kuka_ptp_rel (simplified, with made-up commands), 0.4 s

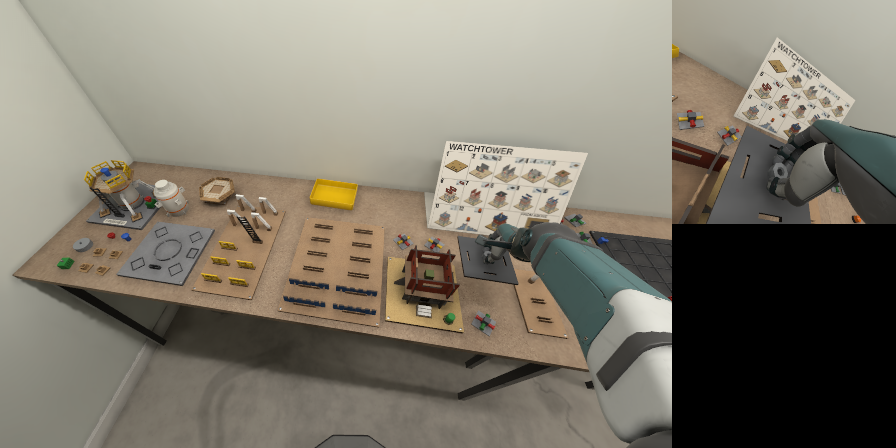R joints -65 36 84 23 6, 323 620 171, -5 4 -100, 49 87 1, 15, tips 16 31 124, 24 61 125, 6 61 125. Torso joints 643. Base. Head 91 50. Camera -61 250 732, -1 64 -77, 100 1 0

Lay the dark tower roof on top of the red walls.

PTP_REL {A1 -0.57, A2 -2.22, A3 2.02, A4 0.35, A5 0.19}
GRIP(0.5)
